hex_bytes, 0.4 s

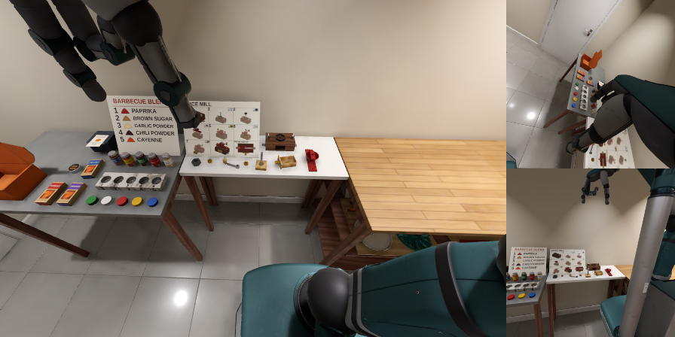R -98 71 138, -1 100 -1, -92 0 40, 58, tips 15 -5 125, 15 93 126, 6 44 74. Base. Head 0 49. Camera 747, 0 75 66, 100 0 0

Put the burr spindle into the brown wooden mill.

524ADF9727A97DAA10A528038A37FF800754800800800800800800800800800
